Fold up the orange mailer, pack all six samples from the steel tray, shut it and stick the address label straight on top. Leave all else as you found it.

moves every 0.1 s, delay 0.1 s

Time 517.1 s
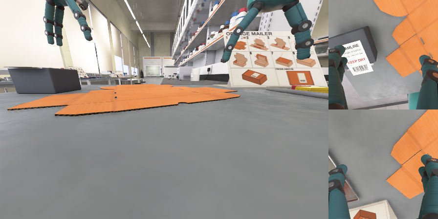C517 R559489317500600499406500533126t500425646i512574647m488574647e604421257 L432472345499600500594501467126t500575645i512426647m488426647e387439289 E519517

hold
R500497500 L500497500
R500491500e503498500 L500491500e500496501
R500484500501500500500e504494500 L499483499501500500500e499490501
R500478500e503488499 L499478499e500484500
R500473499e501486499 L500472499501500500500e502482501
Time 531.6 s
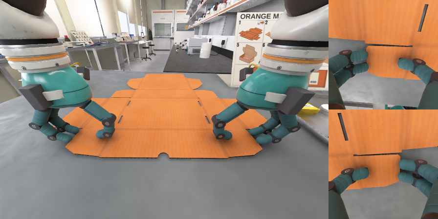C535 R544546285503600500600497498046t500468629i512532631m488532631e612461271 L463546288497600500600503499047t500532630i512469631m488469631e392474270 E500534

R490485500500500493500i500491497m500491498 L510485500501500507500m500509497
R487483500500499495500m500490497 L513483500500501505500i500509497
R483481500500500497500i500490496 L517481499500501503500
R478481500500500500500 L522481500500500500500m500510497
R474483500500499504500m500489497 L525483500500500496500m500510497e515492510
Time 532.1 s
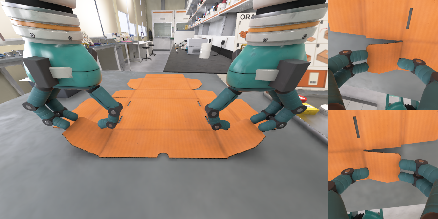C535 R539536286512599500599488498047t500468629i512532631m488533631e603456277 L468536288488599501599512499047t500532630i512469630m488468630e401469276 E500534

R472486500500499510500m500489497 L528487500500500490500i500509497m500510497e507495504
R470491500500500516500i500490497 L529491499499501484500
R473500500500500521500i500494499m500493500 L527499499499501479500i500505500m500506500
R477509500500500525500i500499502m500498503 L523508499499500475500i500500502m500501502
R480515500500500528500i500504504m500503505e530523482 L521514499500500473500i500496504m500497504
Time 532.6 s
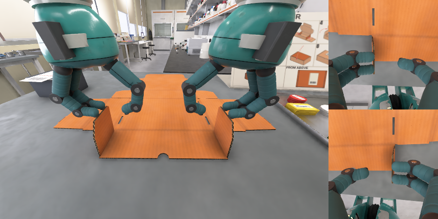C535 R525531286487599500599513499034t500468629i512520625m488519625e604457276 L482531287513599500599487498035t500532630i512480625m488480625e401469276 E500534

R482517500500500529500i500507504m500507505 L519517499500501472500i500492505m500493505
R484512500501499529500i500507502m500507503 L517513500500501471500i500493502m500494503
R489513500501499528500i500506501m500507502 L512513499500500471500i500494501m500494503
R494514500500500523500i500504501m500506502 L507513499500500476500m500495502
R497511501500500515500m500505501 L503511500500500485500m500495501
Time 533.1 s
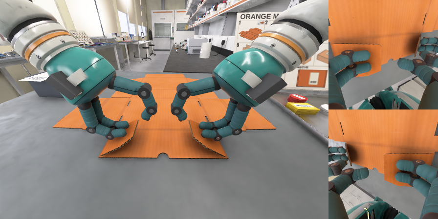C535 R516539286437578500578563499043t500468629i512529630m488529631e621473262 L491538287563577499577437499044t500532630i512470630m488471631e385486260 E500534

R499508501501500508500m500504501 L501508500500500493500
hold
Ri500501500 Lm500496500
Rm500505500
R502498500499500497500i500502501m500505501 L498497501500500503500
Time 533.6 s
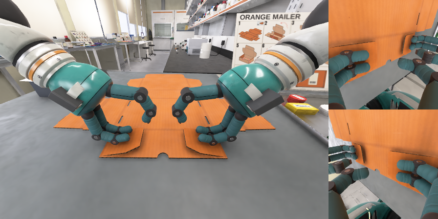C535 R515540286432574501574568499043t500468629i512529630m488528630e622475260 L492540287567574499574433499045t500532630i512470630m488471630e384488257 E500534

R507484500499500491500 L493484501500500509500m500495501
R514474502500500486500m500504501 L485474503500500514500
R524476505500500483500m500501500 L476475505500499517500
R527484515500500485500m500498499 L474484515500499515500m500502500
R523491530500500489500m500497499e495484505 L478491530500500511500
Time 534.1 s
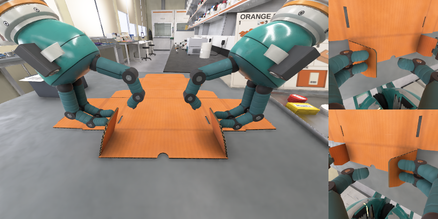C535 R525530289452588501588548499046t500468629i512531631m488533631e622463262 L482530291548588500588452499047t500532630i512470630m488467631e384476262 E500534

R519498540499500492500e491492509 L482497541499500508500m500503499
R517501542499500493500e489498510 L483501543499500507500
R517504541500500493500e489501511 L483503542500500507500
R518506540500500494500e488502512 L483506541501500507500
R519510540500501494500 L483509541501500506500
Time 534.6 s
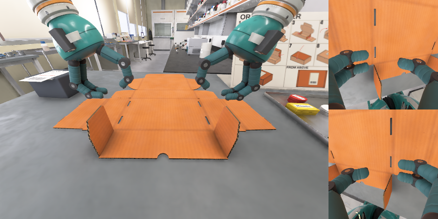C535 R536531311464593500593536499045t500468629i512531631m488531631e616461268 L472531313535594499594465499046t500532630i512470630m488469630e391473269 E500534

R518509541501501493500 L483507542501500506500
R518510540500500493500 L482509541501500507500
R518510540500500493500 L482510541501500507500
R516514536500500493500 L484514537500499507500
R513522530500500493500 L487521532501499507500
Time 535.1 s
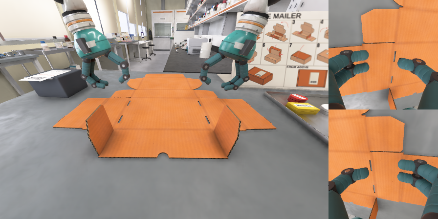C535 R546537333476597500597524499045t500468629i512531631m488531631e606465276 L462537335524597499597476499046t500532630i512470630m488469630e402474277 E500534

R509522519501500495500 L491520521501500505500
R504511508 L496510509
R501501502501501499500 L499502501501500501500
hold
L500501500
